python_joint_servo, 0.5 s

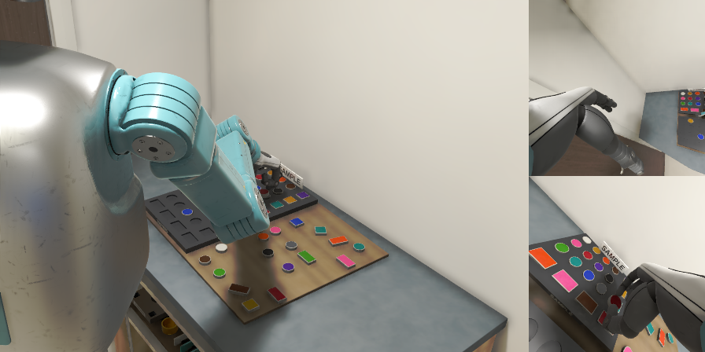R joints 30 18 -19 76 -9 -79 59, 549 -336 55, -1 -3 -100, 71 -71 1, 11, tips 18 28 107, 18 64 108, 7 44 64. L joints 117 1 -59 70 66 -113 60, 473 -8 598, 0 0 -100, -100 0 0, 96, tips 15 12 123, 21 -106 124, 4 -106 125. Torso joints 437. Base. Camera -668 -440 830, 86 7 -51, 10 -99 3
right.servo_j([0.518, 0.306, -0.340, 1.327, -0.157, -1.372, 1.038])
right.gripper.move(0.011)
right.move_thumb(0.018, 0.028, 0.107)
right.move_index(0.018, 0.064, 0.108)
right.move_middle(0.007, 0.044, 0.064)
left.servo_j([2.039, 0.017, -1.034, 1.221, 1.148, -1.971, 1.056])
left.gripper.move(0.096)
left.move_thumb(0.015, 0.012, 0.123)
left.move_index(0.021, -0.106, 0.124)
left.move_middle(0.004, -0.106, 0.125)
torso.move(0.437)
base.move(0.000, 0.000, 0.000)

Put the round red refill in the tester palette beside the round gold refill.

right.servo_j([0.549, 0.204, -0.587, 1.356, -0.159, -1.364, 0.964])
right.gripper.move(0.000)
right.move_thumb(0.018, 0.034, 0.104)
right.move_index(0.019, 0.057, 0.106)
right.move_middle(0.007, 0.045, 0.062)
left.servo_j([2.041, 0.015, -1.033, 1.217, 1.148, -1.971, 1.054])
